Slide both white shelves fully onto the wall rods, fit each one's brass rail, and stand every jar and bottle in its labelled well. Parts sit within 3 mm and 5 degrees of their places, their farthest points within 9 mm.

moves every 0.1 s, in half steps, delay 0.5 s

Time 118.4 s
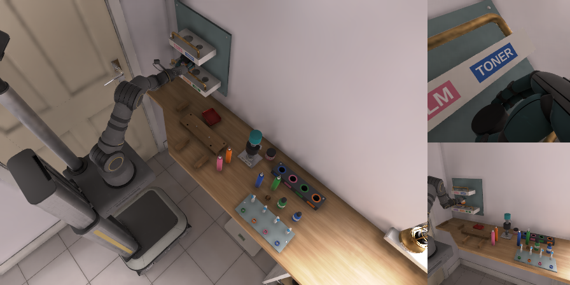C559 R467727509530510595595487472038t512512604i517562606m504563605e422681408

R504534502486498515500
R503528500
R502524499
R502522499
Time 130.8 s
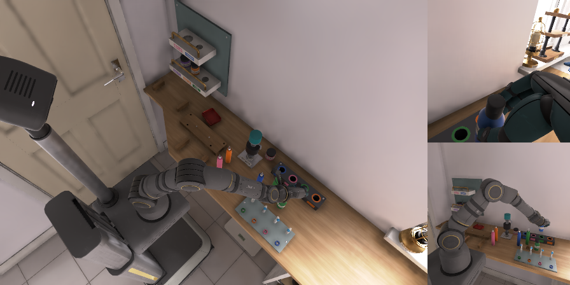C559 R586753351531578554593488465024t513520605i518556605m504556606e481679330

R426440606501494502500
R425444607501494502500
R422448607501494504500
R421448605501494504500
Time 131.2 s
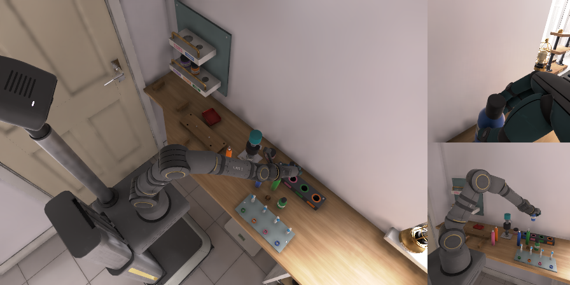C559 R577737367534576556593484466024t513520604i518556605m504556606e469670337

R420448603501492504500
R418446602501490504500
R416444599499488506500
R414442595499488506500
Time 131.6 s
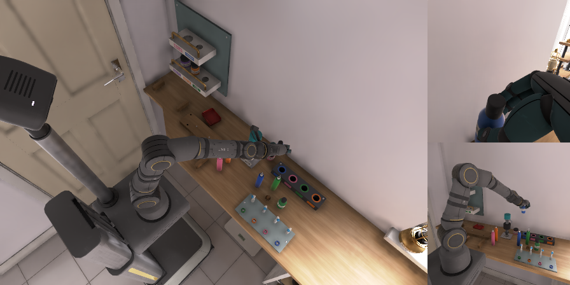C559 R565726384532576557594484469024t513520604i518556605m504556606e457665340

R413440591498486507500
R411436588498484507500
R409434582497482510500
R406432579497480510500
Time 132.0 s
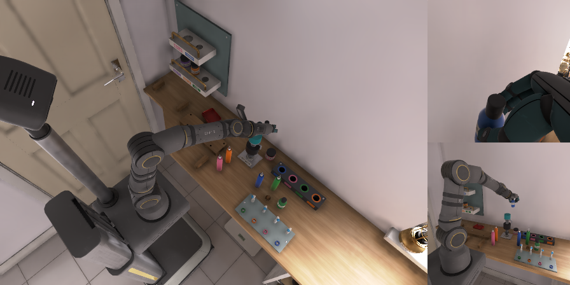C559 R552717402528576559595486473024t513520604i518556605m504556606e449663341

R404430575495478511500
R404428573494478509500
R402426566494476509500
R406428561495476511500
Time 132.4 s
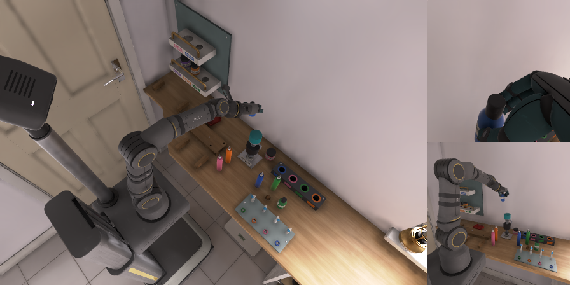C559 R537707418521578560597489480024t513520604i518556605m504556606e444663341

R421438548495478511500
R440452537496482508500
R465472520
hold
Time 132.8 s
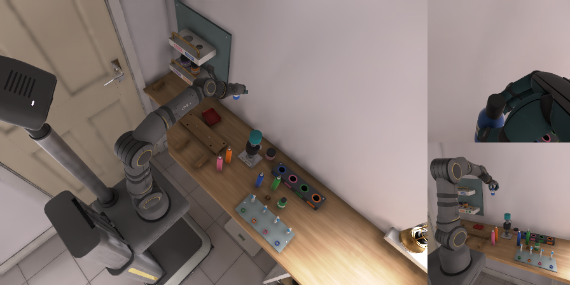C559 R520695431510580559600494492024t513520604i518556605m504556606e442662341

hold
hold
hold
hold
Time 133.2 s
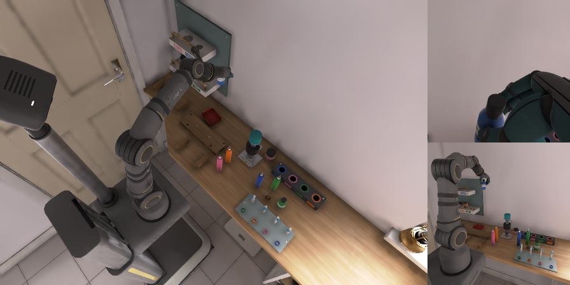C559 R505684440498582557600499505024t513520604i518556605m504556606e442663343

hold
R503500498
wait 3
B500501500
R503500500 B501507500
B502518500
B504532501
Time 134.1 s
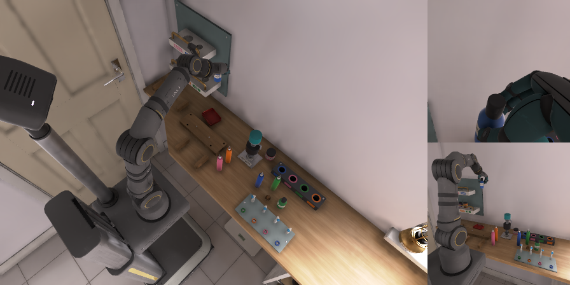C559 R503683441496582557600500507024t513520604i518556605m504556606e443663343

B505545501
B506555501
B507563501
B508567501
B508569501
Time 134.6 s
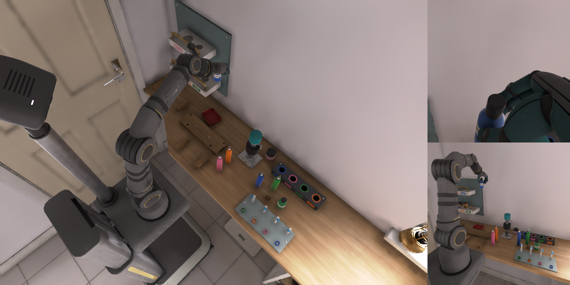C559 R502683443496582557600500507024t513520604i518556605m504556606e441663345

B508567501
B507562501
B506554501
B505544500
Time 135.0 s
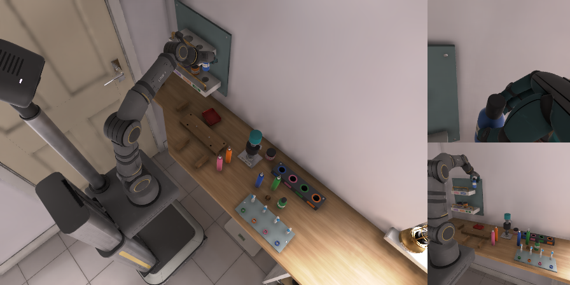C559 R489683460496582557600500507024t513520604i518556605m504556606e428663361

B504532500
B502518500
hold
hold
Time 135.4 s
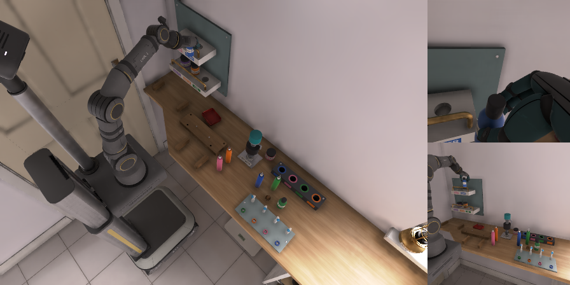C559 R472683482496582557600500508024t513520604i518556605m504556606e412663383

hold
hold
Rt502517495m500492497
hold
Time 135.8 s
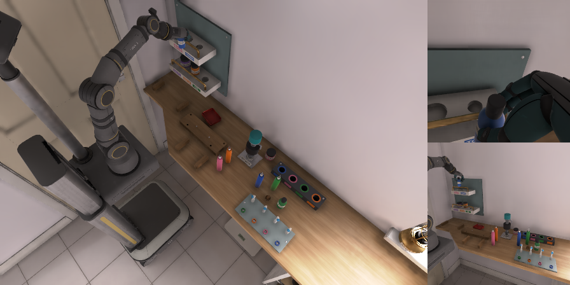C559 R463683493496582557600500508024t513520604i518556605m504556606e403663394

hold
R522498516
R542498536497500500500
R565498559496500501500
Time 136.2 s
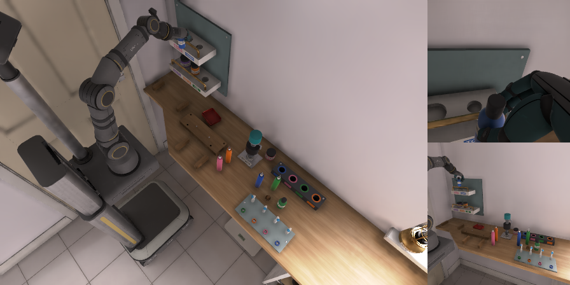C559 R463683492496582557600500508024t513520604i518556605m504556606e403663394

R575502569496500501500
R573512566496500501500
R564524557
R548542542497500500500
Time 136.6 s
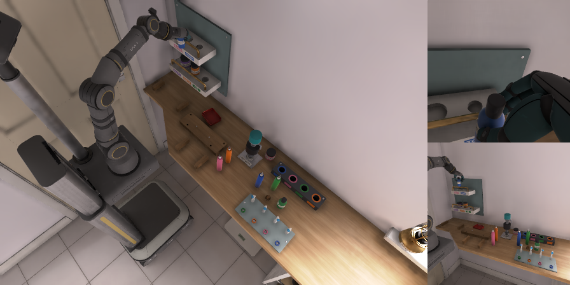C559 R464683493496582557600500508024t514520604i518556605m504556606e404663394

R532554526
R518554514
R509548506
R504536502
